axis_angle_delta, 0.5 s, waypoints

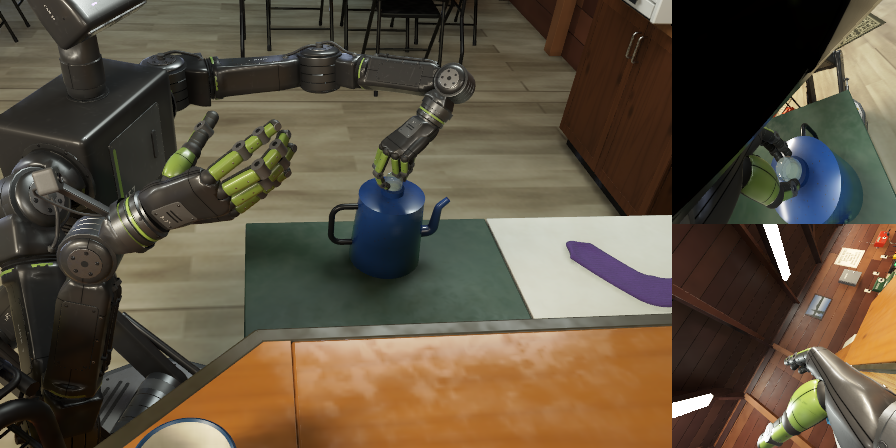R 396 -249 561, 32 82 47, 84 -47 26, 96, tips 15 -12 123, 21 106 124, 4 106 125, -13 107 122, -28 104 102. L 519 243 208, 0 -1 -100, 70 71 -1, 31, tips 17 -23 124, 24 -69 125, 6 -69 125, -10 -42 56, -22 -42 51. Base. Camera 638 -826 909, -17 77 -61, 97 25 6

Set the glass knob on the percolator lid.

right position: 0.0 -0.1 0.0
left position: -0.1 0.0 -0.1; rotation: 0.02 -0.01 -1.00 30.3; gripper: 1.6; thumb: -0.2 -1.5 -0.4; index: -0.2 0.6 -0.1; middle: 0.0 0.6 -0.2; ring: 0.0 0.0 0.0; little: 0.0 0.0 0.0
base: 0.0 0.0 0.0
